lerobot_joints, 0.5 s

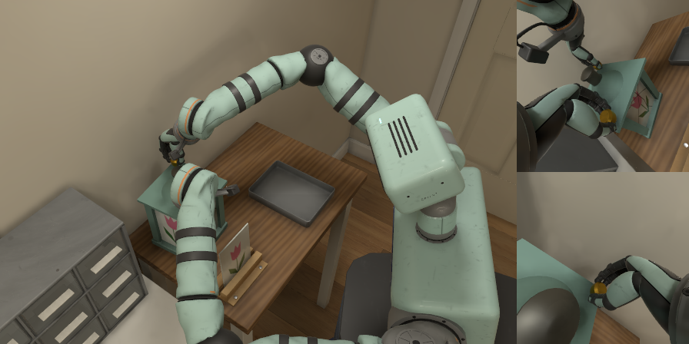R joints 128 53 -105 82 108 -87 110, 662 -178 199, -1 0 -100, 88 -48 -1, 19, tips 14 23 105, 20 54 105, 5 55 106. L joints 96 35 -49 89 99 -96 55, 578 -32 199, 0 1 -100, -71 70 1, 20, tips 12 -23 104, 21 -55 106, 6 -55 105. Torso joints 153. Base. Camera 282 552 990, 16 -67 -72, -97 -23 0
{"right_j1.pos": 127.5, "right_j2.pos": 53.3, "right_j3.pos": -105.1, "right_j4.pos": 82.4, "right_j5.pos": 108.5, "right_j6.pos": -87.4, "right_j7.pos": 110.4, "right_grip.pos": 24, "right_thumb_x.pos": 13.9, "right_thumb_y.pos": 22.6, "right_thumb_z.pos": 104.6, "right_index_x.pos": 20.4, "right_index_y.pos": 53.6, "right_index_z.pos": 105.0, "right_middle_x.pos": 5.2, "right_middle_y.pos": 55.2, "right_middle_z.pos": 105.6, "left_j1.pos": 96.4, "left_j2.pos": 35.1, "left_j3.pos": -48.7, "left_j4.pos": 88.8, "left_j5.pos": 98.7, "left_j6.pos": -95.7, "left_j7.pos": 54.9, "left_grip.pos": 24, "left_thumb_x.pos": 11.6, "left_thumb_y.pos": -22.6, "left_thumb_z.pos": 104.3, "left_index_x.pos": 20.5, "left_index_y.pos": -54.6, "left_index_z.pos": 105.5, "left_middle_x.pos": 5.9, "left_middle_y.pos": -55.0, "left_middle_z.pos": 105.2, "t1.pos": 153.0, "forward.pos": 0.0, "left.pos": 0.0, "turn_left.pos": 0.0}

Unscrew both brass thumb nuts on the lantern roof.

{"right_j1.pos": 109.1, "right_j2.pos": 64.1, "right_j3.pos": -81.2, "right_j4.pos": 79.4, "right_j5.pos": 118.8, "right_j6.pos": -65.8, "right_j7.pos": 24.8, "right_grip.pos": 5, "right_thumb_x.pos": 13.0, "right_thumb_y.pos": 36.0, "right_thumb_z.pos": 100.6, "right_index_x.pos": 19.7, "right_index_y.pos": 48.8, "right_index_z.pos": 103.3, "right_middle_x.pos": 5.1, "right_middle_y.pos": 47.6, "right_middle_z.pos": 102.7, "left_j1.pos": 114.7, "left_j2.pos": 29.1, "left_j3.pos": -71.9, "left_j4.pos": 83.9, "left_j5.pos": 107.3, "left_j6.pos": -122.0, "left_j7.pos": 135.6, "left_grip.pos": 6, "left_thumb_x.pos": 14.8, "left_thumb_y.pos": -35.5, "left_thumb_z.pos": 101.4, "left_index_x.pos": 19.2, "left_index_y.pos": -47.7, "left_index_z.pos": 103.5, "left_middle_x.pos": 5.4, "left_middle_y.pos": -48.1, "left_middle_z.pos": 102.6, "t1.pos": 154.0, "forward.pos": 0.0, "left.pos": 0.2, "turn_left.pos": 0.0}
